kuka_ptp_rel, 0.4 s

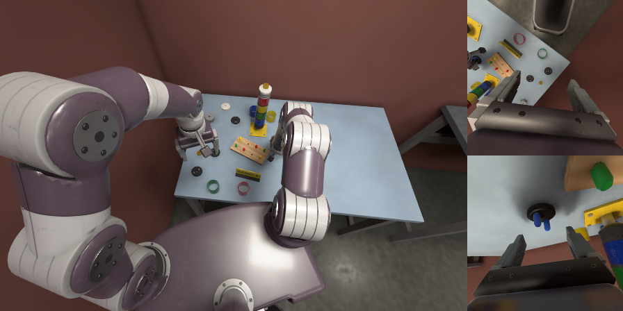R joints 26 71 35 68 20 -37 -3, 494 -452 61, 50 -47 -73, 69 73 0, 82. L joints -35 13 15 108 0 44 35, 350 -16 398, 0 0 -100, 0 100 0, 94. Torso joints 831. Base. Camera 5 -21 950, 47 -15 -87, -30 -95 0

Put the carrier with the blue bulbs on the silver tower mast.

R: PTP_REL {A1 0.06, A2 7.35, A3 -1.92, A4 -6.01, A5 0.19, A6 0.51, A7 -0.31}
L: PTP_REL {A1 0.02, A2 -0.10, A3 0.03, A4 0.12, A5 0.01, A6 -0.08, A7 -0.02}
